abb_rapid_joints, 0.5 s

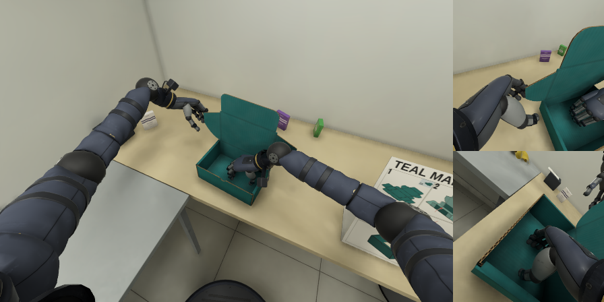R joints 50 25 -70 83 69 -51 -25, 525 -7 17, 1 1 -100, 30 95 1, 59, tips 11 9 123, 20 83 125, 4 82 125, -13 83 121, -27 85 109. L joints 59 27 -40 53 86 -70 -6, 671 160 165, -29 -51 -81, -90 43 5, 47, tips 15 -16 125, 21 -78 125, 4 -78 125, -13 -78 122, -27 -80 109. Torso joints 735. Base. Head 6 49. Camera 123 8 644, 65 7 -75, 10 -99 0
T_ROB_R: MoveAbsJ [49.6,25.0,-69.9,83.0,69.0,-51.2,-25.4], vmax, fine, tool0;
T_ROB_R: g_MoveTo 58.7;
T_ROB_R: Set_thumb [11.2,8.8,123.3];
T_ROB_R: Set_index [20.0,82.9,124.9];
T_ROB_R: Set_middle [3.9,82.2,124.7];
T_ROB_R: Set_ring [-12.5,83.1,121.4];
T_ROB_R: Set_little [-27.4,85.2,109.4];
T_ROB_L: MoveAbsJ [58.8,26.5,-40.0,53.0,86.2,-70.1,-5.9], vmax, fine, tool0;
T_ROB_L: g_MoveTo 47.0;
T_ROB_L: Set_thumb [15.0,-16.0,124.6];
T_ROB_L: Set_index [21.1,-78.0,125.5];
T_ROB_L: Set_middle [4.2,-78.0,125.1];
T_ROB_L: Set_ring [-13.0,-78.1,121.7];
T_ROB_L: Set_little [-27.3,-80.2,109.5];
Set_torso [734.9];
Set_base [0.0,0.0,0.0];
Set_head [6.0,49.0];

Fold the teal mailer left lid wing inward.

T_ROB_R: MoveAbsJ [48.0,24.6,-70.3,80.6,69.9,-49.8,-27.9], vmax, fine, tool0;
T_ROB_R: g_MoveTo 55.8;
T_ROB_R: Set_thumb [15.4,11.3,124.3];
T_ROB_R: Set_index [21.0,82.1,125.5];
T_ROB_R: Set_middle [3.9,82.5,125.4];
T_ROB_R: Set_ring [-12.5,82.9,121.3];
T_ROB_R: Set_little [-27.3,85.4,109.3];
T_ROB_L: MoveAbsJ [47.7,35.6,-38.2,74.8,85.6,-68.0,3.8], vmax, fine, tool0;
T_ROB_L: g_MoveTo 46.5;
T_ROB_L: Set_thumb [15.1,-16.1,124.1];
T_ROB_L: Set_index [21.2,-77.2,125.5];
T_ROB_L: Set_middle [4.2,-78.3,126.0];
T_ROB_L: Set_little [-27.3,-80.4,109.5];
Set_torso [733.7];
Set_head [5.9,48.8];
